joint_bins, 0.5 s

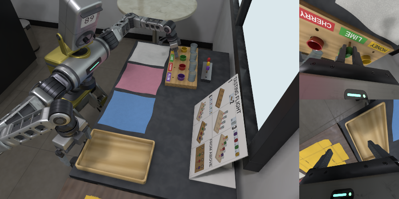R joints 146 84 -115 116 -70 115 -144, 304 -382 982, 0 0 -100, 0 100 0, 110. L joints 120 102 -113 109 76 -84 36, 357 526 839, 27 15 -95, -47 88 1, 19. Torso joints 272. Base. Camera 697 -627 1665, -28 62 -73, 90 43 1

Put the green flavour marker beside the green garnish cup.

128 130 128 128 127 129 127 255 130 128 134 129 130 121 128 0 128 128 128 128
